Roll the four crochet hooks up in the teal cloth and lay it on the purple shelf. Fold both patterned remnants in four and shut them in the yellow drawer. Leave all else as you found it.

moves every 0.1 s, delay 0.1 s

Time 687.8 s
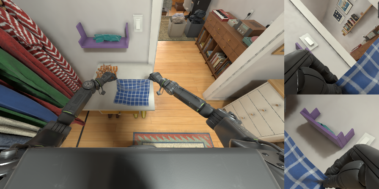C558 R514640380458574552454433558000t512538605i518544606m504541606r490538602l477540592e588606285 L448640379542574553454567442000t512467606i518459605m504461605r489461603l476460592e408611271 E500557

R501515514 L501515514
R502509507 L501509508500499500500
R501504502 L501504502
hold
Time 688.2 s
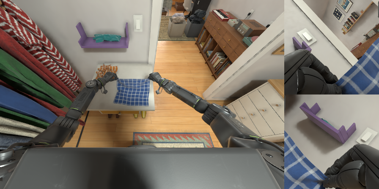C558 R514645384458574552454433558000t512538605i518544606m504541606r490538602l477540592e583604290 L448645384541574553454567441000t512467606i518459605m504461605r489461603l476460592e415612276 E500557

hold
hold
hold
hold
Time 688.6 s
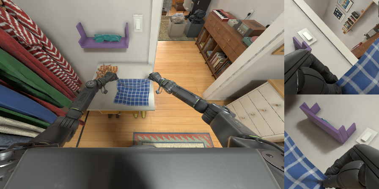C558 R514645385458574552454433558000t512538605i518544606m504541606r490538602l477540592e583604290 L448645384541574553455567441000t512467606i518459605m504461605r489461603l476460592e415612277 E500557

hold
L500500499
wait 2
R500502494 L500502495
R499504488 L499503490500500501500
